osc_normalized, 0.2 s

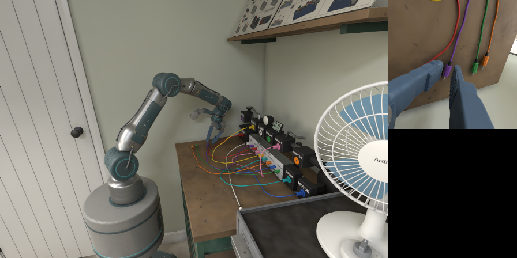R 490 307 42, -36 12 -93, -89 25 38, 19. Base. Camera 268 -860 568, 11 93 -35, 99 -14 -7

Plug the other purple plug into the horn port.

[-0.007, 0.004, -0.021, -0.001, 0.001, -0.020, 0.58, 0.000, 0.000, 0.000]
